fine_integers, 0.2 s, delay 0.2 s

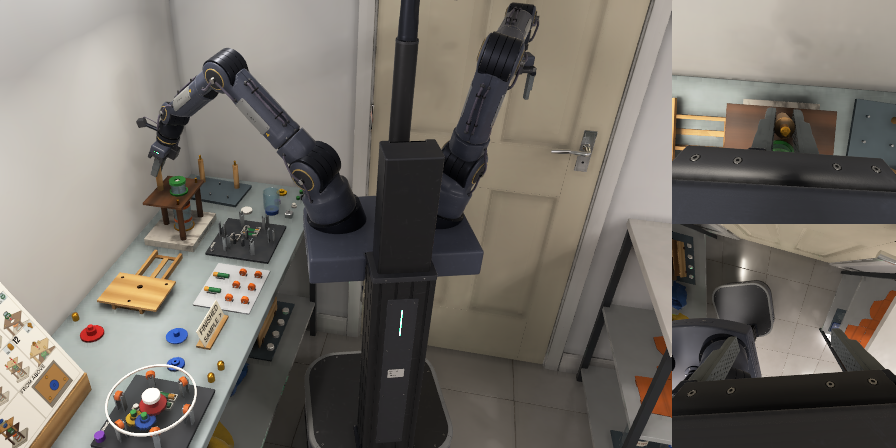R 241 -368 509, 0 0 -100, 0 -100 0, 110. L 377 683 230, 13 39 -91, 95 -32 -1, 19. Base. Camera -1355 309 1165, 82 -10 -56, -11 -99 2
24110,-36769,50900,-31411,-1,32,11000,37717,68258,22966,-23184,-16577,-4935,1874,0,0,0

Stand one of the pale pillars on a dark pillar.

24098,-36757,50905,-31413,-1,11,11000,37672,68278,22871,-23185,-16585,-4990,3074,4,-2,-1
